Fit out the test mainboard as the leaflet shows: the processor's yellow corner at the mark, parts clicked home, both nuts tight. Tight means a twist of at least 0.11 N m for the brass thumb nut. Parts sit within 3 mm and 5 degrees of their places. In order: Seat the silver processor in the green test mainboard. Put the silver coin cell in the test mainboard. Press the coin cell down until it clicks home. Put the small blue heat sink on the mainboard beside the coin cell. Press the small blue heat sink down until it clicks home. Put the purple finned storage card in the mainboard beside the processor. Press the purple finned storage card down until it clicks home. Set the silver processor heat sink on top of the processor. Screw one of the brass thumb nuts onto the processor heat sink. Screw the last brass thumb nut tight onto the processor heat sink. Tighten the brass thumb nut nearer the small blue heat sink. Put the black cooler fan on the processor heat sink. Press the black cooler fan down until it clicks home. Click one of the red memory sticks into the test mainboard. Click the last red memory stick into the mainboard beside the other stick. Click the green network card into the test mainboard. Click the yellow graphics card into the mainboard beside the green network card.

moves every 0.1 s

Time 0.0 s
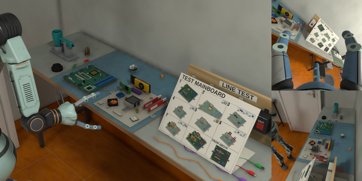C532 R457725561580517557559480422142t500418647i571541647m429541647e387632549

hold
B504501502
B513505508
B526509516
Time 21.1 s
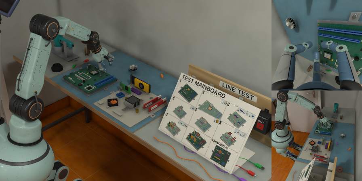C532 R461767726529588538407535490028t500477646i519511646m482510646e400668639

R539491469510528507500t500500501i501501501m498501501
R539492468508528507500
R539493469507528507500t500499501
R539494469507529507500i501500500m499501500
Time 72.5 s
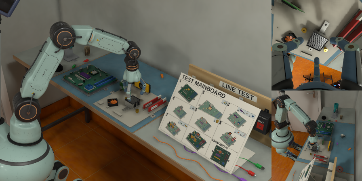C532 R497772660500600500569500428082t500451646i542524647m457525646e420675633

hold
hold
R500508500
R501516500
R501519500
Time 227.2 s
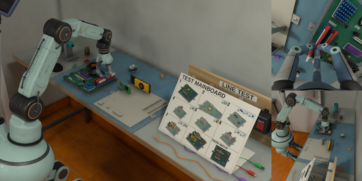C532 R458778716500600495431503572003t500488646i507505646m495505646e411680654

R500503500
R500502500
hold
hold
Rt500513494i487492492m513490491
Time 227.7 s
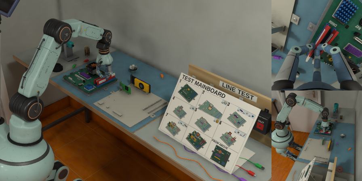C532 R458779716500600495431504572003t500488646i507505646m495505646e411680654

R500504500t500523486i475485479m525483478
R500507500t500533475i465479462m535477460
R501509500t500534474i464478460m536477458
R501511499i465478461m536477459
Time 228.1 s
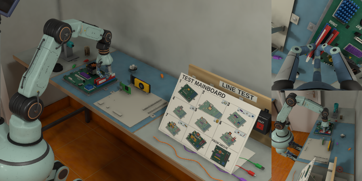C532 R458779717501600496431503572000t500490645i505505644m496505645e411680654

R501512498
R501513498
R501513499
R501514499
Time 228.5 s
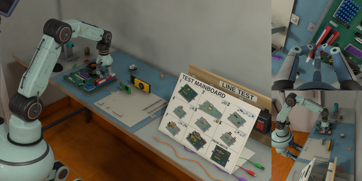C532 R458780716501600496431503572000t500490645i505506644m496506645e411680654

hold
R501515500
hold
hold
R500509500t500525484i472481474m529480472
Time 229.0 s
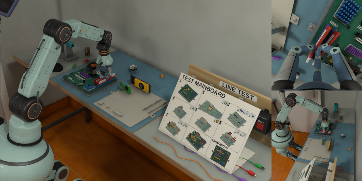C532 R458780716500600496431503572000t500491644i505506644m496506645e412680654

R500504499t500509496i489493493m511492493
R499502500t500499500i501500500m499500500
R498502501t500497500i502501500m498501500
R498500501
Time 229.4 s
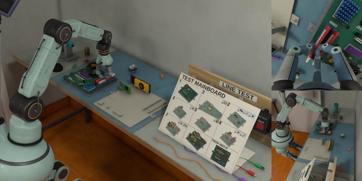C532 R458780716500600496431503572005t500487645i507507645m494506645e411680654

R499498501
hold
hold
R500499500t500502499m500501500
hold
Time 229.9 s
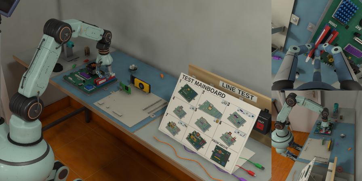C532 R457779716500600495431503572007t500486645i508507645m493507645e411680654

hold
Rt500502499
R501494500500501500500t500496499i506503500m493503500
R502484498500503500500t500493500i507503501m492503501
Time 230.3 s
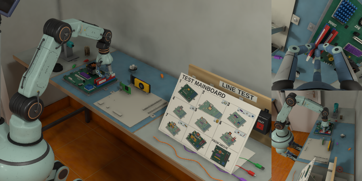C532 R458777716500600495432503573011t500485644i510508645m491508645e411679653

R507478493503511498500t500493501i507502502m492502501
R515480486508522495500t500497502i505501502m495501501
R521484480511530493500i503500501
R524487478513534493500t500501501m498500500
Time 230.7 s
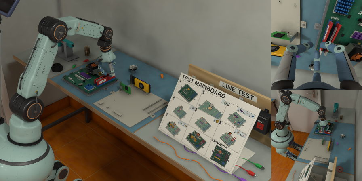C532 R465769710508599506461497592022t500480646i516510647m484510647e408674645

R525490478512537496500
R527491477508539500500
R529492476504540504500
R530494476502540506500
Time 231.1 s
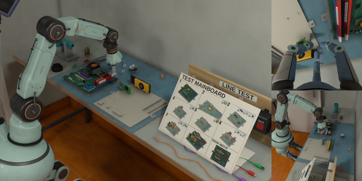C532 R477765700512599510519487597023t500481647i517510647m483510646e407671639

R528497479499537508500
R525499481496534510500
R522502484495530509500
R518505487496524507500
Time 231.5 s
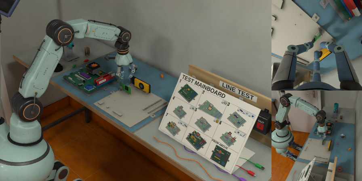C532 R487765692502600502563497577023t500481647i517510647m483510646e416676642

R512507491498517504500
R506509495499509501500
R502508498
R500505500500500500500
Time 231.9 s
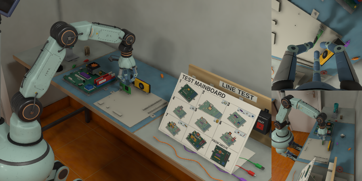C532 R490768690500600500572500569023t500481647i517510647m483510646e420679643

hold
hold
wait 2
R500508500
R499516501
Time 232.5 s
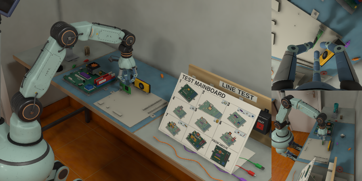C532 R489770690500600500572500569023t500481647i517510647m483510646e421679643

R499519502
R499517501
R500514500
R500508500
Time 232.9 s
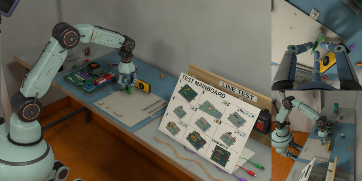C532 R489777690500600500572500569023t500481647i517510647m483510646e422681644

R500504500
hold
hold
hold
Rt500505500i496497500m504498500
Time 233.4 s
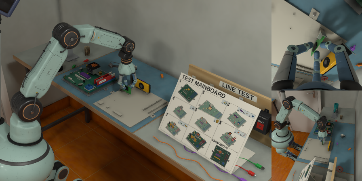C532 R489778690500600500572500569022t500481647i516510647m483510646e422681645

hold
Rt500505500i496497500m504498500
Rt500505500i495498500m504497500
Rt500505500i495498500m504497500
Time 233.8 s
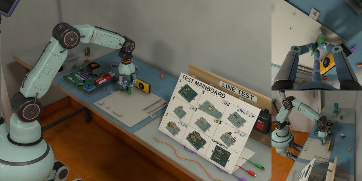C532 R489778690500600500572500569011t500487647i512507647m488507647e422681645

Rt500503500i495497500m504497500
Rt500500499i500500499m505497500
Ri501500499m505497499
Rt500500499m506496499
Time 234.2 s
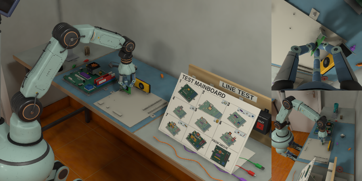C532 R489778690500600500572500569008t500486647i510507647m491506647e422681645

Rt500505499i496497499m503498498
Rt500508497i491494496m506496496
Rt500511495i488492494m509493493
Ri490493494
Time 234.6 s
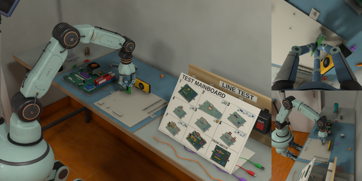C532 R489778690500600500572500569003t500488647i507505646m494505646e422681645

Rm509493493
Rm509493494
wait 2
R497488501
R492476503501500499500
